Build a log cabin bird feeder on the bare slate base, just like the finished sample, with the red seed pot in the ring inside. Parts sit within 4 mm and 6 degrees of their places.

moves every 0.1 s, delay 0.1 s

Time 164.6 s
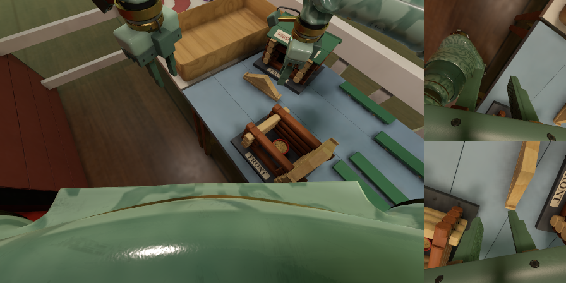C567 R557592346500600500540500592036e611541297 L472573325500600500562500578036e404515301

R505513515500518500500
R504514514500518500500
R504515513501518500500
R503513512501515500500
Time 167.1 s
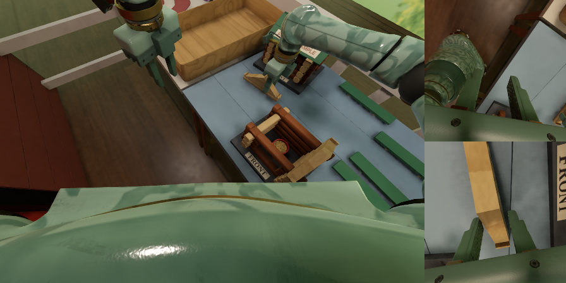C567 R557614357500600500572500570036e603552301 L472573325500600500562500578036e404515301

R500500499500500500464
hold
hold
hold
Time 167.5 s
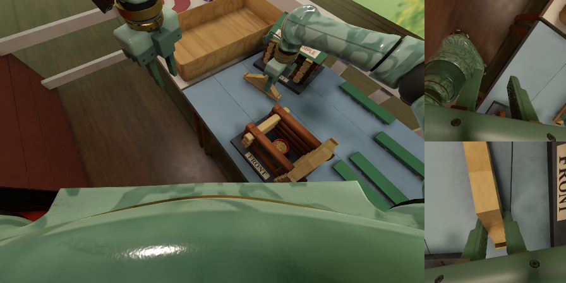C567 R557614357500600500572500570022e603552301 L472573325500600500562500578036e404516301

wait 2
R499487495500496500500
R498475490500491500500
R497469485500486500500
R497472481499483500500
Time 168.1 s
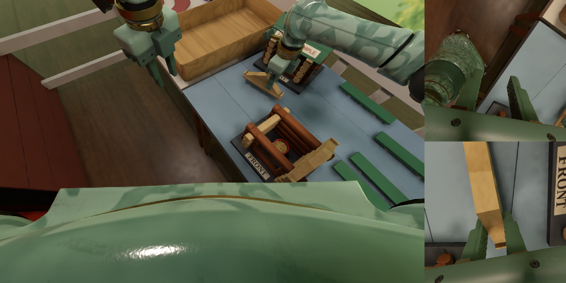C567 R557607353500600500563500578022e606548300 L472573325500600500562500578036e404515301

R497474479499481500500
R497476479500481500500
R496477479500481500500
R497477479499481500500
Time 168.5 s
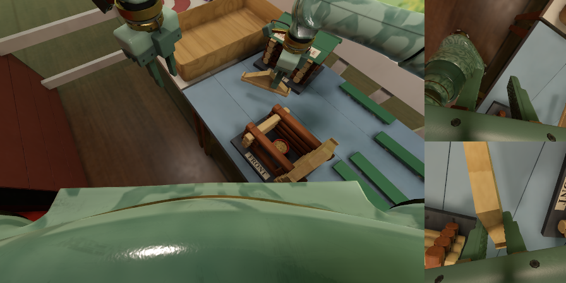C567 R555596345500600501540499592022e610543298 L472573325500600500562500578036e404516301

R496478479499480500500
R497478479500481500500
R496478479500481500500e505495496
R496479479499481500500e505494496
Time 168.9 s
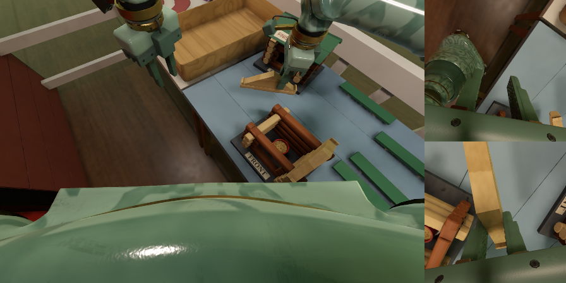C567 R554588336500600501513499599022e613540295 L472573325500600500562500578036e404516301

R497481479499480500500
R497483479500481500500
R496488479500481500500
R496493479499481500500
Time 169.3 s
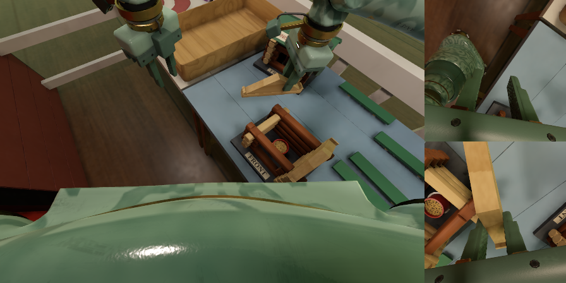C567 R552581327500600501484499599022e615537294 L472573325500600500562500578036e404516301

R497498479499481500500
R497501479499481500500
R497503478500481500500
R496504479500481500500
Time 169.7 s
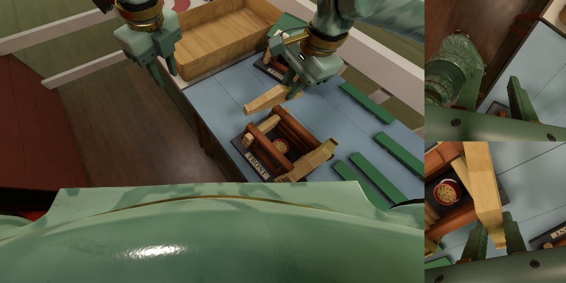C567 R551582317500600500454500589022e617538292 L472573325500600500562500578036e404516301

R497504482499484500500
R498504487499488500500
R499503492500493500500
hold
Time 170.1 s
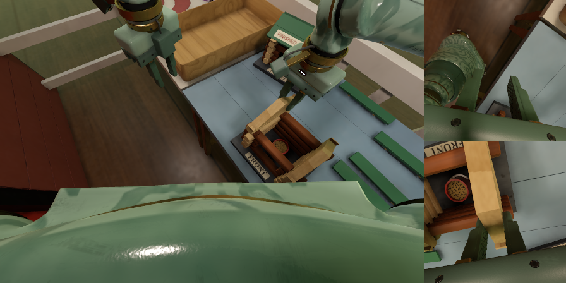C567 R550583313501600500441500581022e618540291 L472573325500600500562500578036e404516301

hold
hold
R500504500500501500500
R500508500
R500511500
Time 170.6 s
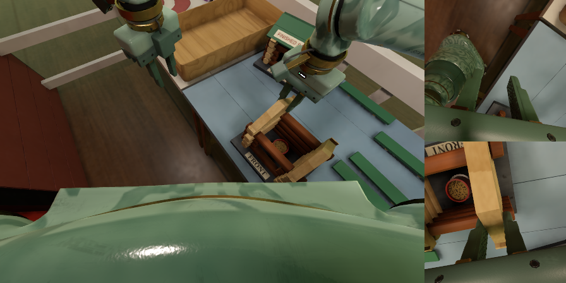C567 R550585313501600500442500581022e618541291 L472573325500600500562500578036e404516301

R499512499
R499509499
R500505499
R500502500
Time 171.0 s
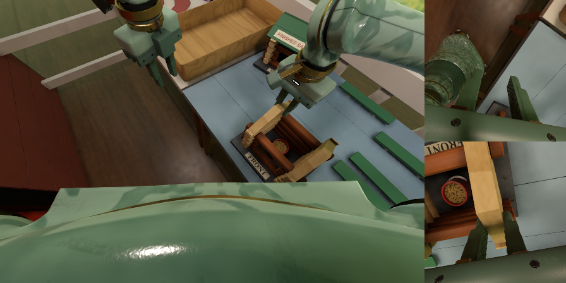C567 R550589313501600500442500581022e618544291 L472573325500600500562500578036e404516301

hold
hold
hold
R500499499500501500514
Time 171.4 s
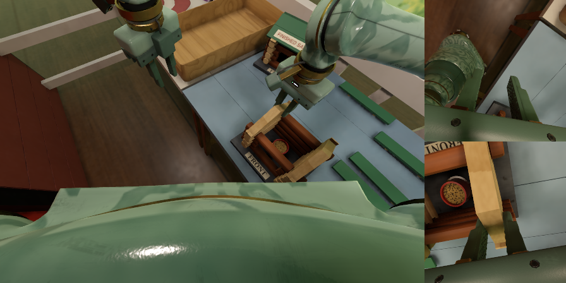C567 R550590313501600500442500581022e618544291 L472573325500600500562500578036e404516301

hold
hold
R500500500
R501492500
R502478500
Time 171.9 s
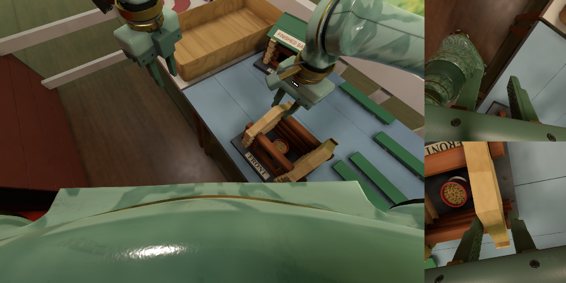C567 R550589313501600500442501582036e618543291 L472573325500600500562500578036e404516301

R511471501501504500500
R525475503500511500500
R538485505500516500518
R544495506500518500500
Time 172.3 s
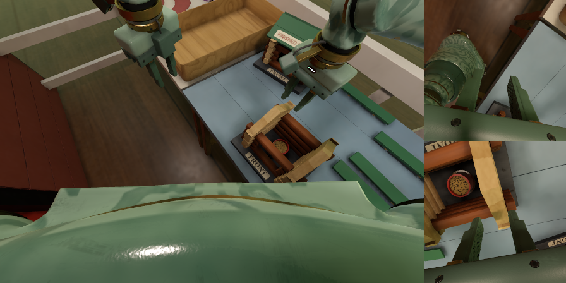C567 R560579314500600501454500589047e624536284 L472573325500600500562500578036e404516301

R545502506500518500500
R545505507500519500500
R545506507500519500500
R545506506500519500500
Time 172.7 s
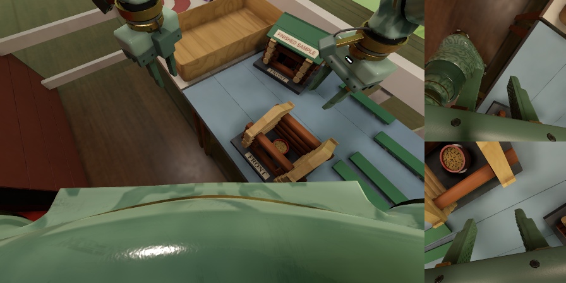C567 R576580317500600500477500597054e633536270 L472573325500600500562500578036e404516301

R545507506500518499500
R545508506500519499500
R545509506500519500500
R546509507500519500500
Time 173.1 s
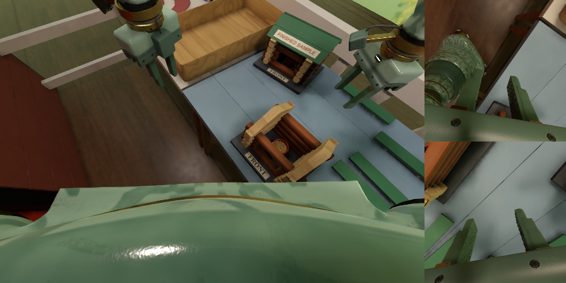C567 R598584320499600500508500600054e637536259 L472573325500600500562500578036e404516301

R546509507500518499500
R545510506500518499500
R545511506501519499500
R545512506501519499500
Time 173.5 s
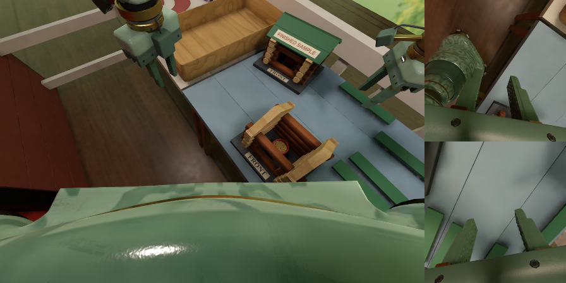C567 R618588323500600500535500594054e638536253 L472573325500600500562500578036e404516301

R545513507501519500500
R545513507500519500500
R545514507500518499500
R544515507500518499500
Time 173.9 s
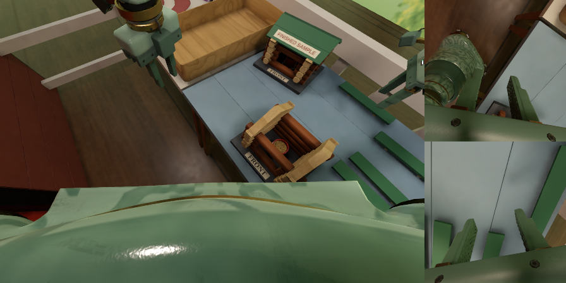C567 R637594326499600500559501581054e638537253 L472573325500600500562500578036e404516301

R545516507501519499500
R545517507501519499500
R541517507501517499500
R533516506500514499500
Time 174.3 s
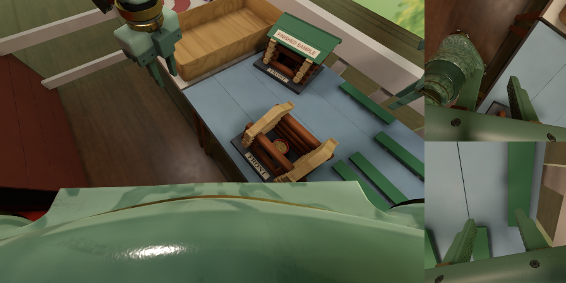C567 R654600328499600500577501564054e636540259 L472573325500600500562500578036e404516301

R522512504500509499500
R509505502
R501501501501501500500
hold
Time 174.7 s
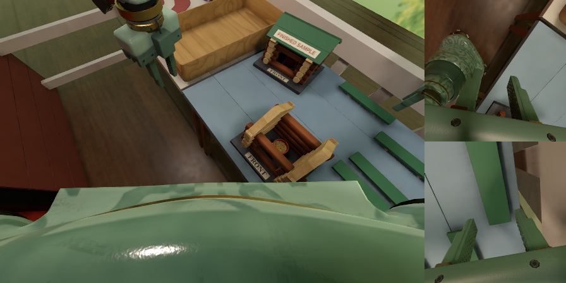C567 R662605329499600500583501556054e635541262 L472573325500600500562500578036e404516301

hold
R495513508500500499500
R491527514
R492533512
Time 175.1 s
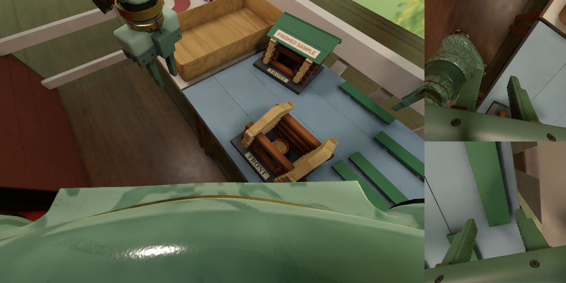C567 R660608332500600500584500555054e634544266 L472573325500600500562500578036e404516301

R497529504500500499500
R500520500
R500510499
hold
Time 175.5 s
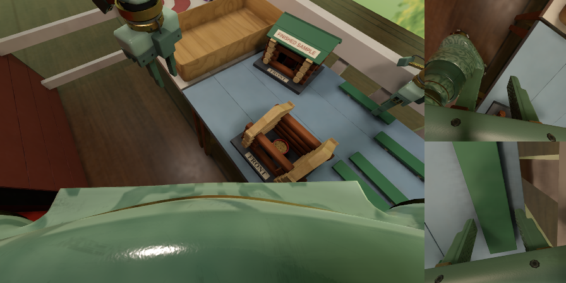C567 R659619334500600500584500555054e632547268 L472573325500600500562500578036e404516301

hold
hold
R500499500500500500460
R500500500500500500460
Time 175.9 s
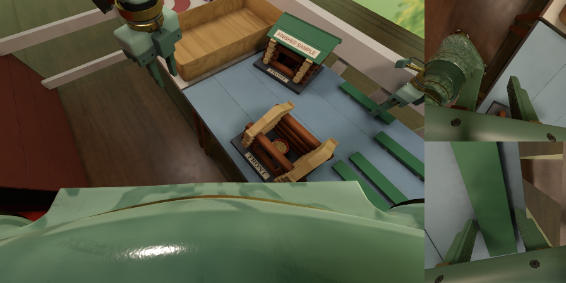C567 R659619334501600500584499555049e632548268 L472573325500600500562500578036e404516301

R500500500500500500460
R500500499500500500490
R500499499500500500490
R500499499500500500490
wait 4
R500489500500496500500
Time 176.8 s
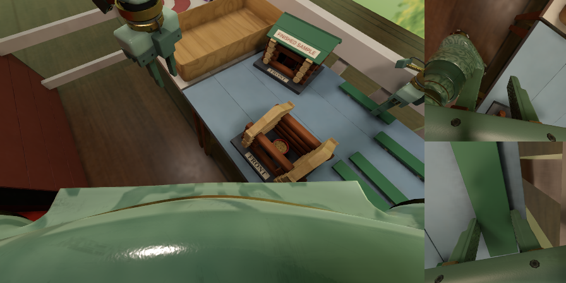C567 R659619333500600500584500555043e632547268 L472573325500600500562500578036e404516301

R500480500500492500500
R500480500500487500500
R499486500500484501500
R499491500500485501500
